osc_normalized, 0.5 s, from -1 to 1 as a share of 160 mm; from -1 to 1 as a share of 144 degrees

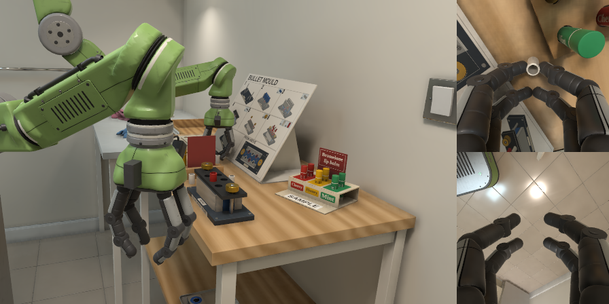R 494 -275 74, 0 0 -100, 98 -21 0, 28, tips 18 -22 147, 18 22 147, -18 22 147, -18 -22 147. L 492 395 25, 0 0 -100, -100 -5 0, 11, tips 18 13 146, 18 -14 146, -18 -7 144, -18 7 144. Base. Camera 649 -741 346, -11 96 -26, 99 12 4

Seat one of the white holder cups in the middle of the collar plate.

[0.000, 0.000, 0.000, 0.000, 0.000, 0.000, 0.55, 0.000, 0.000, 0.000, 0.000, 0.000, 0.000, 0.000, 0.000, 0.000, 0.000, 0.000, 0.000, 0.028, -0.132, 0.367, -0.002, 0.001, -0.016, 1.00, 0.000, -0.019, -0.012, 0.000, 0.018, -0.017, 0.000, 0.019, -0.009, 0.000, -0.019, -0.008, 0.000, 0.000, 0.000]
